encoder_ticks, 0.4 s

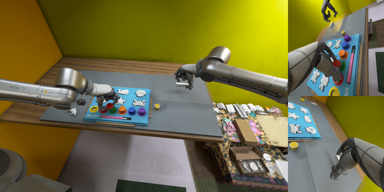R joints 72 43 -72 97 67 -50 24, 696 -34 109, 2 2 -100, 65 76 2, 27, tips 15 20 122, 17 81 123, 7 47 80, -11 43 71. L joints 50 92 -79 137 45 -30 39, 481 296 73, 2 -2 -100, -76 65 -3, 16, tips 16 -28 122, 18 -72 123, 7 -48 68, -11 -46 60. Torso joints 671. Base. Head 15 46. Camera 114 23 575, 68 18 -71, 26 -96 0
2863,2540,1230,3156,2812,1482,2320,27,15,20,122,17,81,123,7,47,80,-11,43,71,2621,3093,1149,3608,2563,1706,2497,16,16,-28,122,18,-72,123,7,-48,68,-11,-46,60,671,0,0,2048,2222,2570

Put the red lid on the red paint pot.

2863,2540,1230,3155,2812,1482,2320,27,15,20,122,17,81,123,7,47,79,-11,43,71,2610,3137,1124,3572,2625,1777,2405,1,16,-32,121,19,-67,121,7,-48,68,-11,-46,60,671,0,0,2048,2222,2570
